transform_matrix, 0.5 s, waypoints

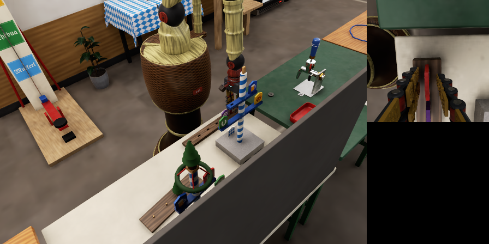R 373 101 54, -1 -1 -100, 100 9 -1, 28. Base. Camera 1168 -638 1012, -63 34 -69, 56 82 -10
matrix: -0.095 0.995 -0.009 0.373 0.995 0.095 -0.006 0.101 -0.006 -0.009 -1.000 0.054; gripper: 0.028
base: 0.000 0.000 0.000

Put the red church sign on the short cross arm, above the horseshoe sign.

matrix: -0.095 0.995 -0.009 0.373 0.995 0.095 -0.007 0.101 -0.006 -0.009 -1.000 0.054; gripper: 0.000
